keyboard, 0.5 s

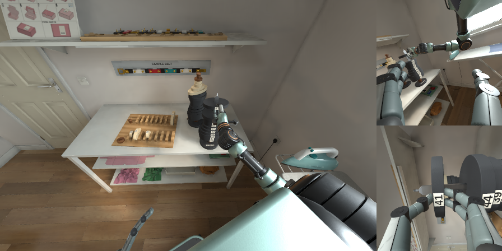R 166 420 593, -3 -1 100, -1 100 1, 16, tips 0 -18 144, 12 15 146, -12 15 146. L -79 475 39, 82 -5 56, 54 40 -75, 126, tips 0 75 145, 12 -74 147, -12 -74 147. Base. Head -26 43. Camera 784, 0 68 73, 100 0 0

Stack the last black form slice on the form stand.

R> f15 x15
